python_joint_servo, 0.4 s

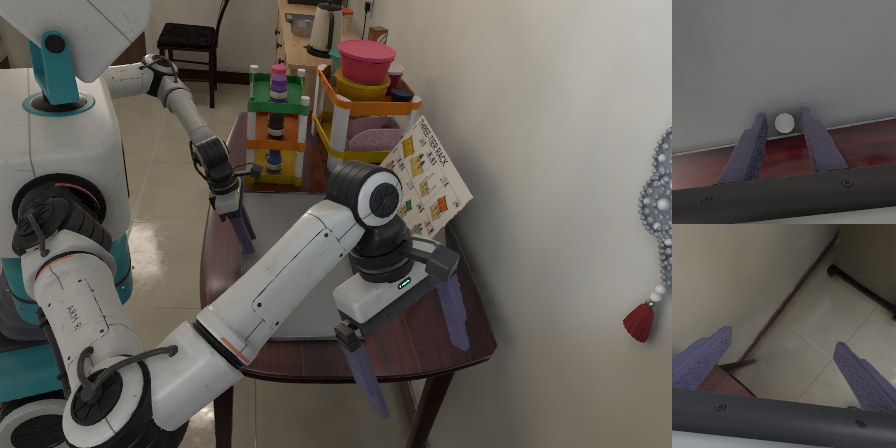R joints 121 85 -91 102 -102 105 -89, 427 -546 1110, 33 -26 -91, -94 -22 -27, 128. L joints 79 44 -102 123 -126 70 68, 425 125 810, 32 -11 -94, -34 -94 0, 42. Torso joints 345. Base. Camera 94 -864 1626, 41 71 -58, 90 -42 12
right.servo_j([2.118, 1.479, -1.580, 1.782, -1.775, 1.828, -1.553])
right.gripper.move(0.128)
left.servo_j([1.377, 0.765, -1.777, 2.150, -2.208, 1.220, 1.179])
left.gripper.move(0.042)
torso.move(0.345)
base.move(0.000, 0.000, 0.000)

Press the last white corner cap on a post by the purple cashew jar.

right.servo_j([2.118, 1.480, -1.580, 1.783, -1.776, 1.826, -1.553])
left.servo_j([1.378, 0.762, -1.801, 2.140, -2.221, 1.200, 1.186])
left.gripper.move(0.012)
